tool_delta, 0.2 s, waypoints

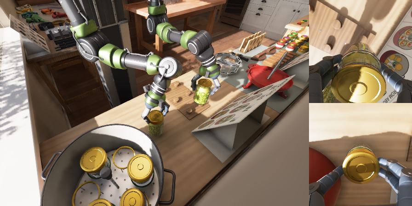R -3 511 393, 0 100 0, 80 0 60, 64, tips 0 -40 145, 12 42 146, -12 40 146. L 240 484 539, 0 100 0, 86 0 -51, 70, tips 0 43 145, 12 -43 146, -12 -44 147. Base. Camera 641, -1 73 68, 100 2 0

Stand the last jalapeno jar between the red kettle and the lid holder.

R500500502500500499486t500531492i500472495m500474495 L500500498500500499486t500468492i500526495m500528495 B500500500
